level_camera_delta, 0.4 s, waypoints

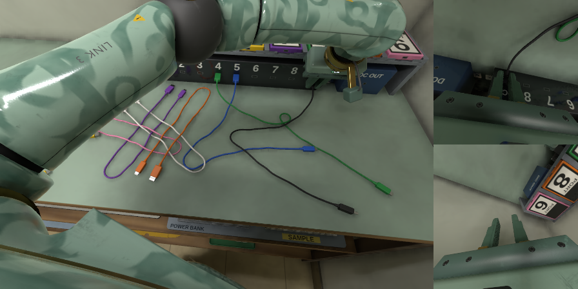R 442 151 319, 22 97 13, -50 0 87, 26. L 253 357 418, 4 91 42, -100 0 10, 12. Base. Head 26 57. Camera 1222, 0 84 54, 100 0 0

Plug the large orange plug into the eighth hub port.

R499500499500500500500 L500499498499500500509 B500500500
